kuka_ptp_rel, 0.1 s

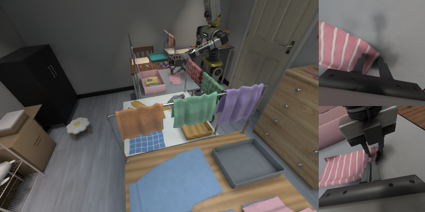R joints -2 14 -53 107 -43 -69 72, 390 -66 827, 81 -9 -58, -15 -99 -5, 2. L joints 58 -19 -84 32 59 -77 53, 456 -90 796, -3 5 -100, -1 -100 -5, 37. Torso joints 486. Base. Camera 901 1453 1583, -12 -76 -64, -98 21 -6

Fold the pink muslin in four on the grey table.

R: GRIP(3.1)
L: PTP_REL {A1 -0.02, A2 0.28, A3 0.01, A4 0.39, A5 -0.02, A6 -0.06, A7 0.07}
